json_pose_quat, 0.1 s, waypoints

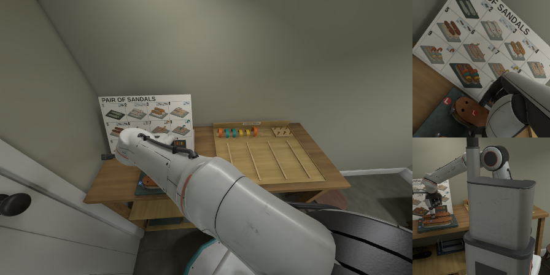R 129 617 855, 3 -1 -100, 68 73 1, 31, tips 21 31 177, 21 102 178, 9 64 89, -14 61 79, -31 60 72. Base. Head 43 46. Camera -2 213 1389, 51 47 -72, 68 -73 0
{"arm": {"position": [0.129, 0.617, 0.855], "rotation": [0.018, 0.368, 0.930, 0.001], "gripper": 0.031, "thumb": [0.021, 0.031, 0.177], "index": [0.021, 0.102, 0.178], "middle": [0.009, 0.064, 0.089], "ring": [-0.014, 0.061, 0.079], "little": [-0.031, 0.060, 0.072]}, "base": [0.000, 0.000, 0.000], "head": [0.750, 0.804]}

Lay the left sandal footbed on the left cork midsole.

{"arm": {"rotation": [0.010, 0.368, 0.930, 0.003], "gripper": 0.037, "thumb": [0.021, 0.024, 0.177], "index": [0.021, 0.107, 0.178], "middle": [0.009, 0.063, 0.091], "ring": [-0.014, 0.060, 0.081], "little": [-0.031, 0.059, 0.074]}, "head": [0.744, 0.804]}
